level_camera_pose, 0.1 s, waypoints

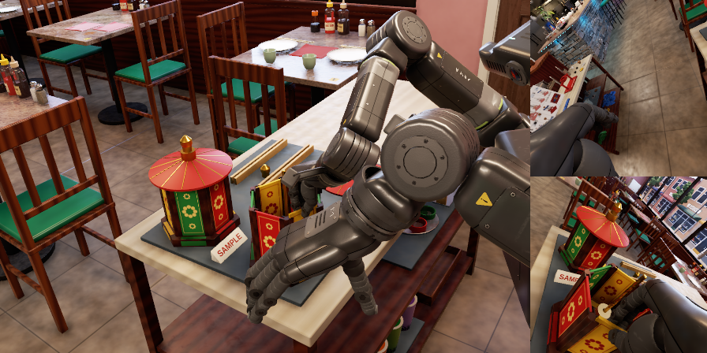R 29 570 828, -9 99 12, -45 -15 88, 0, tips 14 40 123, 24 52 125, 6 53 125, -10 43 56, -22 42 51. L 22 404 410, 0 100 0, 98 0 -18, 96, tips 15 12 123, 21 -106 124, 4 -106 125, -13 -107 122, -28 -104 102. Base. Camera 748, -4 51 86, 100 8 0
R507643457491599512455485588000t500500500i500500500m500500500r500500500l500500500 L505601352500600500598500482096t500500500i500500500m500500500r500500500l500500500 B500500500

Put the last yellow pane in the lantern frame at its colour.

R507645457491599512454485588000t508541473i493473485m499479487r500499500 L506601353500600500598500482096 B501500500
